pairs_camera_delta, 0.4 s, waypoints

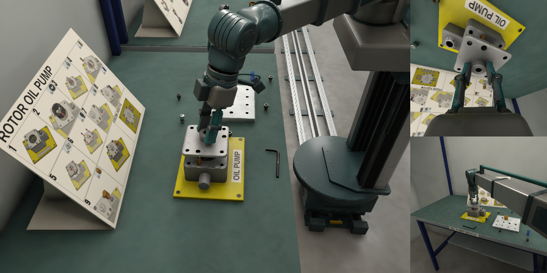R 4 -11 751, -21 79 58, 37 61 -70, 31. Base. Camera 1477, -3 -74 -67

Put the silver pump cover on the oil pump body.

position x=+0 y=+4 z=+3 rotation rx=+0.0 ry=+0.0 rz=+0.0 grip=-31 | base forward=+0 left=+0 turn_left=+0.0
